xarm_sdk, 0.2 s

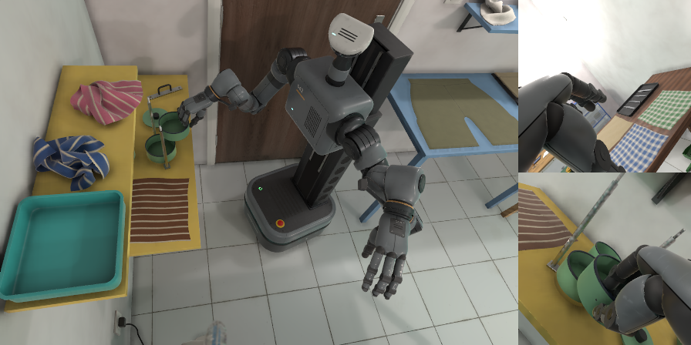R 517 -182 102, 27 -2 -96, 96 0 27, 0, tips 17 41 122, 25 58 124, 6 53 124, -13 57 121. L 358 578 344, 36 35 -86, -61 -61 -50, 96, tips 17 13 122, 29 -106 123, 6 -107 125, -18 -107 121. Base. Camera 768 619 1026, -36 -45 -82, -88 45 14
right.set_servo_cartesian([516.8, -181.9, 101.9, 164.1, 1.3, 89.8])
right.set_gripper_position(0)
right.move_thumb(17.4, 41.0, 122.5)
right.move_index(24.5, 58.4, 123.9)
right.move_middle(5.6, 53.3, 124.1)
right.move_ring(-13.5, 56.8, 120.7)
left.set_servo_cartesian([357.5, 578.4, 344.1, -149.9, -0.2, -45.2])
left.set_gripper_position(850)
left.move_thumb(16.9, 12.7, 121.9)
left.move_index(29.1, -106.0, 123.5)
left.move_middle(5.6, -107.0, 124.6)
left.move_ring(-18.0, -107.0, 121.0)
base.move(0.0, 0.0, 0.0)

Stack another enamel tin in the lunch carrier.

right.set_servo_cartesian([528.5, -165.9, 100.8, 163.8, 1.3, 89.8])
right.move_thumb(20.3, 64.7, 110.7)
right.move_index(23.6, 44.8, 118.2)
right.move_middle(5.6, 44.7, 119.5)
right.move_ring(-13.5, 52.4, 119.0)
left.set_servo_cartesian([357.1, 578.2, 344.3, -149.9, -0.2, -45.2])
base.move(0.2, 0.0, 0.0)
